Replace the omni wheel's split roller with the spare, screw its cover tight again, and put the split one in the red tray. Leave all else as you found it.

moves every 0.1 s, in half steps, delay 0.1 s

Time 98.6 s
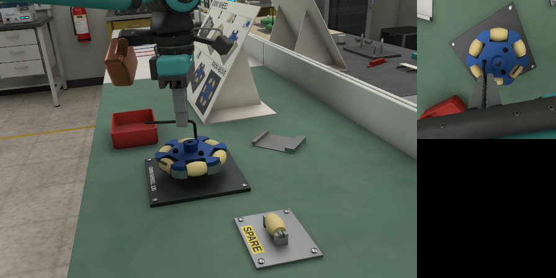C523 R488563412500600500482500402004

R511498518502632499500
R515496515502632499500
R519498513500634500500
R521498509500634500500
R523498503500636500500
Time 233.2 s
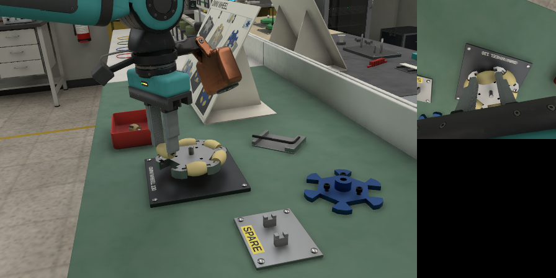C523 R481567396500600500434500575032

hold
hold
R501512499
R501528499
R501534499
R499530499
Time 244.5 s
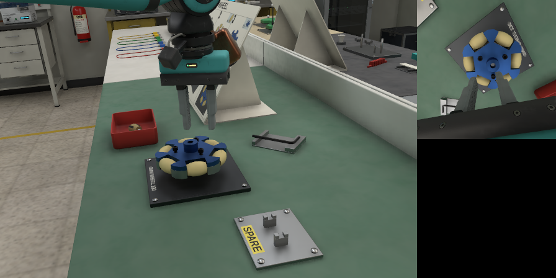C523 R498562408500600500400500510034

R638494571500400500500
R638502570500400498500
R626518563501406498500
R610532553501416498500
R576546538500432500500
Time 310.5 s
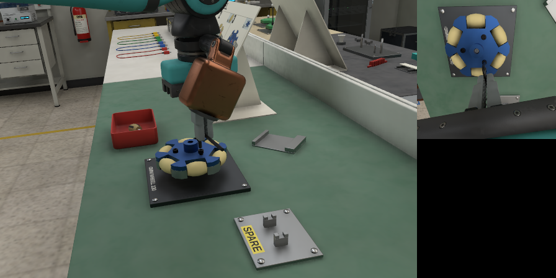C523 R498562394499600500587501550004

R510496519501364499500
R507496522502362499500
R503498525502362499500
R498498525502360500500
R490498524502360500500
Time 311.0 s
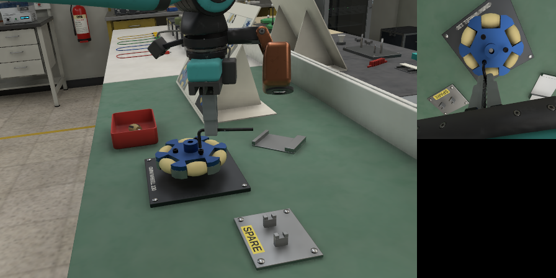C523 R501562399500600500502500600004

R485498522500360500500
R481498518500360500500
R479498515502360501500
R475496509503362500500
R474496503503364501500
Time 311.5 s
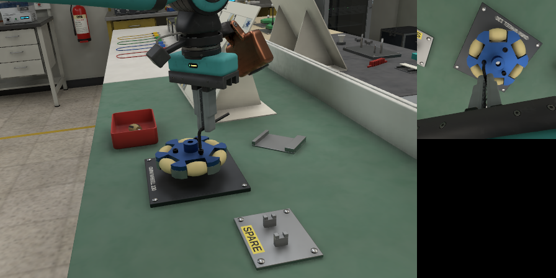C523 R498563404500600499413500549004

R472496498502366499500
R473498495500366500500
R477498490500368500500
R480498485500368500500
R482498483500372500500
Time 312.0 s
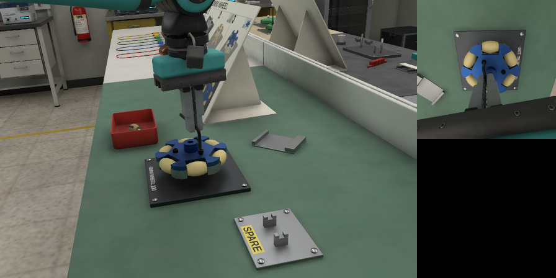C523 R493563403500600500413500451004

R486498483500388500500
R490500485500410500500
R494500489500440500500
R498502494498466501500
R499506498498490501500
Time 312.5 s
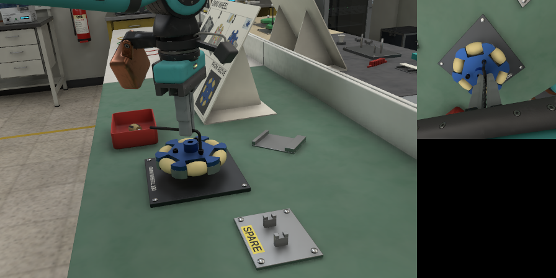C523 R490563400500600501473501404004

R500508500500506500500
R498506498
R498502499
hold
hold
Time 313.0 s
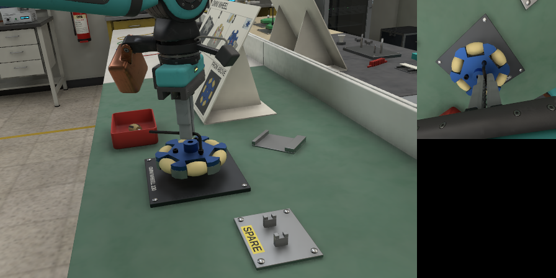C523 R490564400500600500475500403004

R501500506500546500500
R505498513500590500500
R510498518500622500500
R514498518500630500500
R520498515500632500500
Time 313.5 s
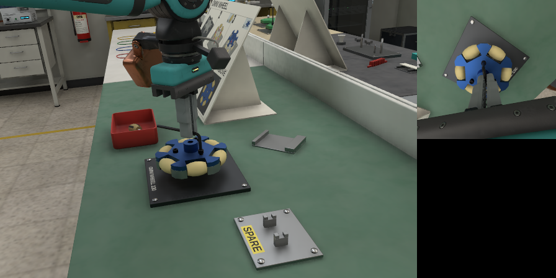C523 R491564402500600500438500422004

R522498511501636498500
R525498504501636498500
R523498499501638498500
R523498494500638498500
R523498487500638498500
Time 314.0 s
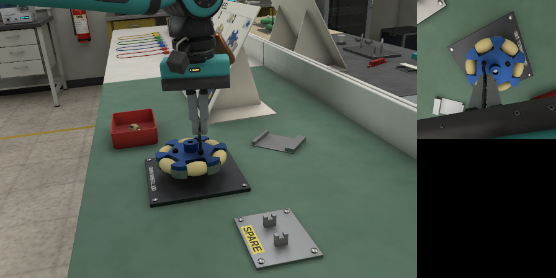C523 R496564404499600500401499513004

R521498482500638500500
R517498478500638500500
R510498476499638499500
R505498475498638499500
R501498472498638499500
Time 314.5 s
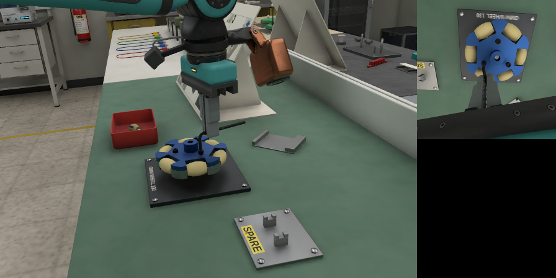C523 R501564401499600501462499593004

R495498473498636502500
R489498474498636502500
R484498477498634500500
R482498480498634501500
R478498484498632501500
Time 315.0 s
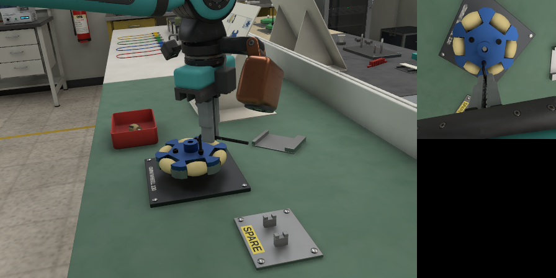C523 R500564395500600501561499579004

R475498489499630502500
R473498494499630502500
R473498498499630502500
R473498503500630502500
R475498508500630502500
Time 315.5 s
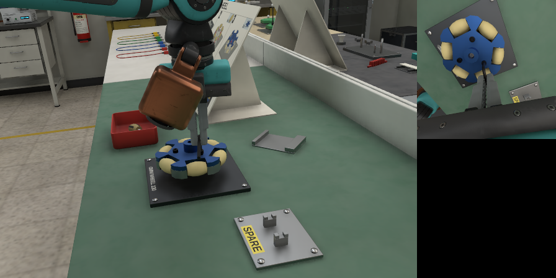C523 R495564393501600500600499491004

R479498513501618502500
R487498509501578502500
R494498505501538502500
hold
hold
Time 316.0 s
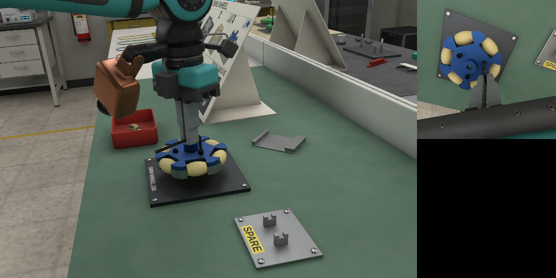C523 R491564395500600499568500426004

hold
R501492496503484500500
R503486494503464500500
R508484491501430499500
R515490489500402497500
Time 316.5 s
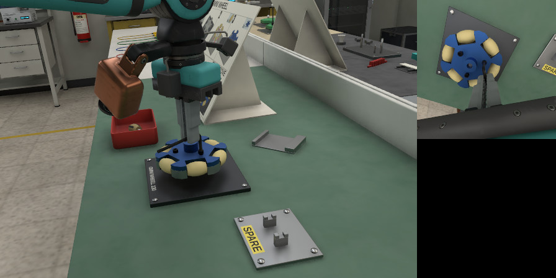C523 R492564395499600501573501432004

R520496490499380498500
R523498493499372498500
R523496499499368498500
R520496504500368498500
R519496508500366498500
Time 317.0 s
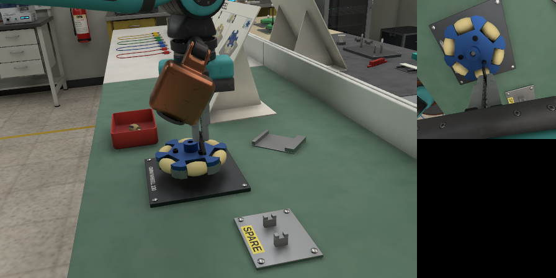C523 R497563394499600500598500521004

R519498512501366498500
R516498516501366498500
R511498521501364498500
R507496522502362499500
R503496525502362499500
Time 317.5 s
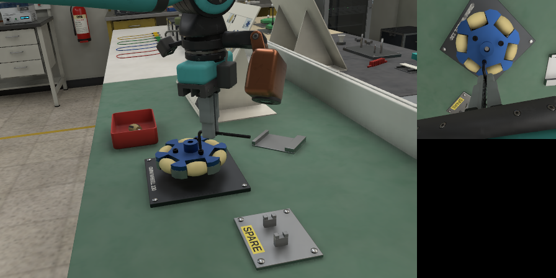C523 R501563397500600500533500594004

R498498525500360500500
R490498524500360500500
R486498522500360500500
R481496518503360499500
R478498514503360500500
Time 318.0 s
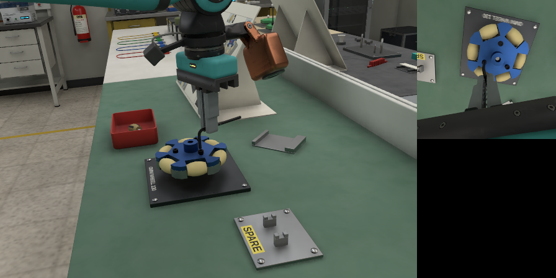C523 R500563402500600499433500575004

R475498509503362500500
R473498506500364500500
R475498500500366500500
R473496495500366500500
R475496489500368500500
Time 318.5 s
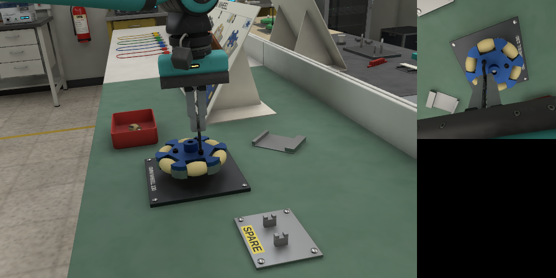C523 R494563404500600500402500480004

R478496485500368500500
R482498483500372500500
R487500484499388502500
R492500486498412501500
R493500488500440500500
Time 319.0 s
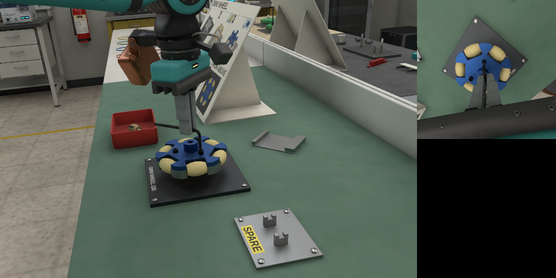C523 R490563401500600500459500409004

R497502493500466500500
R499506496500490500500
R500510500500504500500
R500506500500508500500
hold
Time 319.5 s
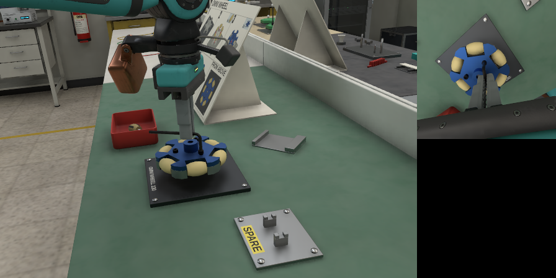C523 R490564400500600500476500403004

R498500499
hold
hold
R502498506500544500500
R505498513500590500500
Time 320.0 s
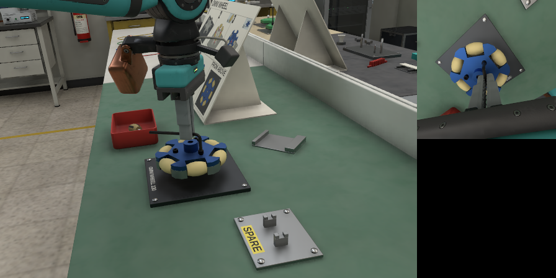C523 R490565400500600500474500403004

R510498518500622500500
R515498517500630500500
R518498513502632499500
R522498511501636498500
R525498504501636498500
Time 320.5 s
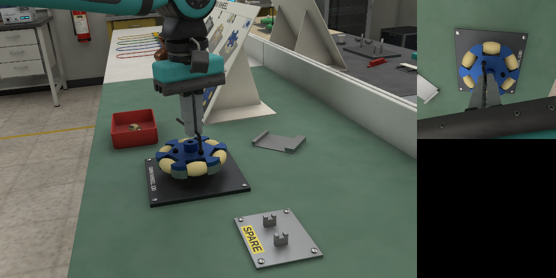C523 R493565404499600500408499462004

R525498499501638498500
R525498494500638498500
R522498487500638498500
R519498483499638498500
R517498478500638500500
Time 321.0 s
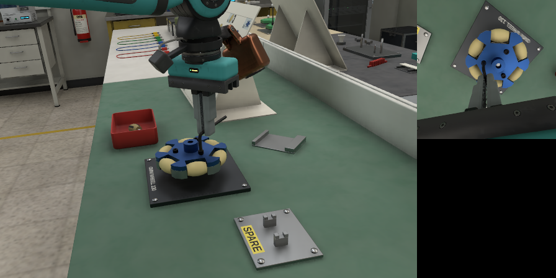C523 R499565403500600500421499561004

R510498476500638500500
R505498475498636499500
R500498472498636499500
R495498473498638500500
R489498474498638502500
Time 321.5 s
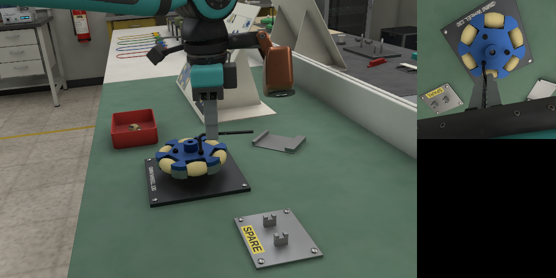C523 R501565398500600501514499599004

R484498477498636500500
R480498481498632501500
R478498484498630501500
R476498488500630503500
R474498493501630503500
